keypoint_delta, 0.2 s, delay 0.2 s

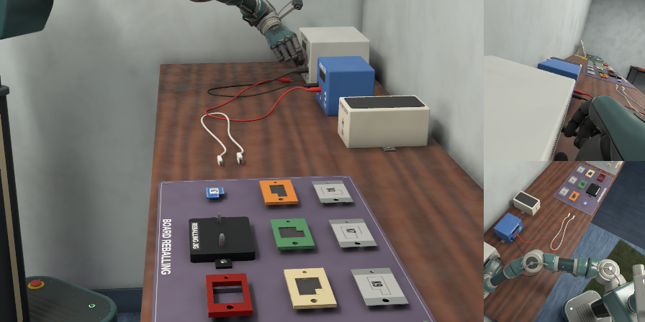R 164 491 2029, 47 82 -32, 3 -38 -92, 11, tips 18 28 107, 18 64 108, 6 43 74, -10 40 66, -21 39 59. Base. Camera 536, 0 35 94, 100 0 0

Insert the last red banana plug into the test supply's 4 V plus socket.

R474470504501498496500502504t500502500i500500500m500500501r500500500l500500499 B500500500
